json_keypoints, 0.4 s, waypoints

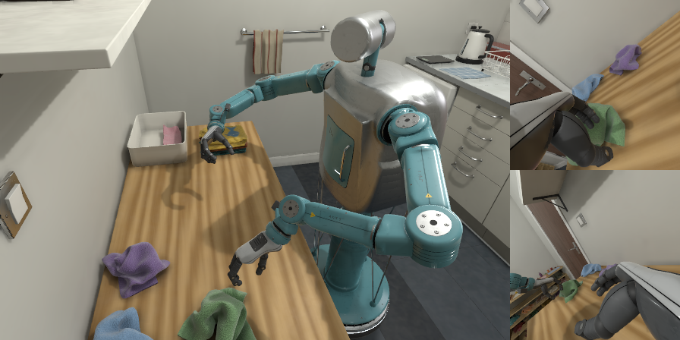R 523 -100 192, -40 85 -34, 91 43 0, 57, tips 15 11 125, 21 83 125, 4 83 125. L 522 336 90, 8 2 -100, -97 -23 -9, 45, tips 15 -17 125, 21 -77 125, 4 -77 125. Base. Camera 625 849 772, -19 -81 -56, -97 22 0
{"right": {"points": [570.8, -202.4, 232.6, 487.9, -116.8, 191.6, 558.0, -83.8, 191.7], "thumb": [15.0, 10.6, 124.7], "index": [21.2, 82.8, 125.3], "middle": [4.3, 83.2, 125.4]}, "left": {"points": [512.0, 333.7, 209.5, 490.5, 328.2, 87.2, 553.7, 343.1, 92.7], "thumb": [15.1, -16.9, 124.5], "index": [20.8, -77.4, 125.1], "middle": [4.1, -76.7, 125.0]}, "base": [0.0, 0.0, 0.000]}

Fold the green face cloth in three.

{"right": {"points": [570.8, -202.4, 232.5, 487.6, -116.8, 191.5, 558.1, -83.7, 191.6], "thumb": [15.1, 10.2, 124.7], "index": [21.1, 83.0, 125.3], "middle": [4.4, 83.4, 125.4]}, "left": {"points": [472.2, 339.2, 146.4, 497.7, 340.7, 24.6, 556.0, 343.1, 54.5], "thumb": [15.2, -16.6, 124.5], "index": [20.8, -77.5, 125.1], "middle": [4.1, -76.8, 125.0]}, "base": [0.0, -0.1, 0.000]}
